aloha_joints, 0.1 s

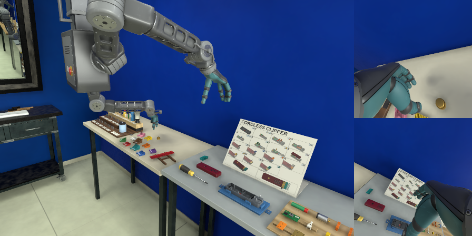R joints 38 126 -49 124 106 -34 8, 392 -509 1339, 0 0 -100, 100 0 0, 96, tips 15 -12 123, 21 106 124, 4 106 125, -13 107 122. L joints 6 13 -23 89 -23 -78 75, 514 260 953, 1 3 -100, -66 -75 -3, 44, tips 15 -17 124, 24 -76 125, 6 -76 125, -10 -40 66. Torso joints 618. Base. Camera -246 -1175 1534, 53 79 -30, 83 -55 3
[0.111, 0.224, -0.397, 1.545, -0.400, -1.368, 1.303, 0.45, 0.015, -0.017, 0.124, 0.024, -0.076, 0.125, 0.006, -0.076, 0.125, -0.010, -0.040, 0.066, 0.655, 2.200, -0.858, 2.162, 1.846, -0.590, 0.145, 1.00, 0.015, -0.012, 0.123, 0.021, 0.106, 0.124, 0.004, 0.106, 0.125, -0.013, 0.107, 0.122, 0.618, 0.000, 0.000, 0.000]

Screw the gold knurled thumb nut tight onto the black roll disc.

[0.142, 0.195, -0.457, 1.423, -0.403, -1.241, 1.284, 0.46, 0.015, -0.018, 0.124, 0.024, -0.077, 0.125, 0.006, -0.076, 0.125, -0.010, -0.040, 0.066, 0.655, 2.200, -0.859, 2.162, 1.847, -0.590, 0.145, 1.00, 0.015, -0.012, 0.123, 0.021, 0.106, 0.124, 0.004, 0.106, 0.125, -0.013, 0.107, 0.122, 0.618, 0.000, 0.000, 0.000]
